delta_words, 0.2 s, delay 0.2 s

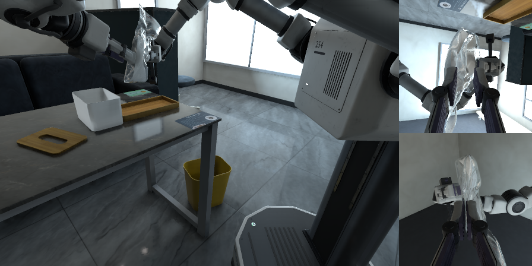R -164 86 647, 2 -1 -100, 100 0 2, 1. L -179 69 535, 37 46 81, -92 4 39, 22. Camera 1096, 2 45 89, 100 -4 0

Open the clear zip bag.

R right 0 tipaway 0 close 1 L right 5 down 5 away 8 tipaway 0
